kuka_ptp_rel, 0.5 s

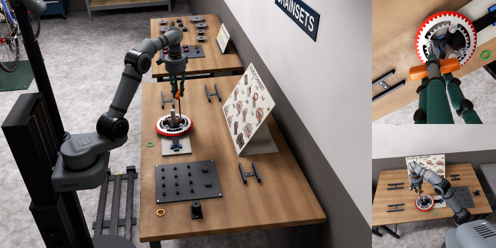R joints -24 -23 34 57 -34 107 1, 487 381 189, 0 1 -100, 21 -98 -1, 27. Torso joints 718. Base. Camera 455 -1169 1070, 3 82 -57, 100 -8 -5

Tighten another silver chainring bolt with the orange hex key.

PTP_REL {A1 -1.29, A2 1.40, A3 0.48, A4 -0.93, A5 -0.57, A6 0.61, A7 30.52}
GRIP(0.3)
